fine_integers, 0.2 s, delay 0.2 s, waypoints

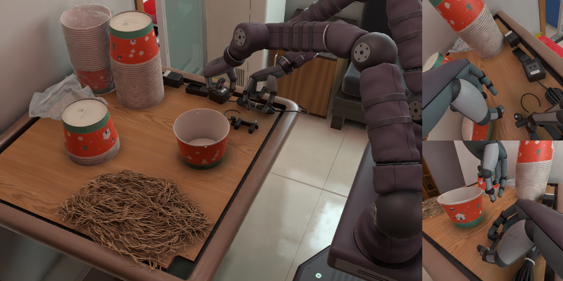R 536 -193 74, -7 70 -71, 96 25 16, 17, tips 15 18 139, 15 66 141, 6 35 80, -9 32 70, -23 32 63. L 638 -156 131, -9 -4 -100, -99 -6 9, 11, tips 15 -22 139, 15 -61 141, 7 -35 80, -9 -32 70, -22 -32 63. Camera 131 959 1070, 32 -65 -68, -90 -43 -2
53618,-19261,7381,-14694,-20387,-7796,1712,1513,1822,13936,1537,6567,14096,636,3502,8017,-889,3230,6998,-2254,3194,6270,63750,-15559,13066,22192,-20925,-545,1089,1498,-2220,13949,1527,-6126,14057,677,-3492,7980,-863,-3211,7034,-2224,-3169,6292

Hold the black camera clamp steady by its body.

53746,-17217,5981,-14081,-21288,-6818,1660,1526,1810,13936,1534,6556,14098,632,3486,7982,-887,3225,6936,-2255,3195,6209,63731,-16465,10066,22419,-21649,-2120,1111,1536,-2187,13944,1528,-6138,14030,673,-3492,8015,-861,-3210,7066,-2224,-3173,6319
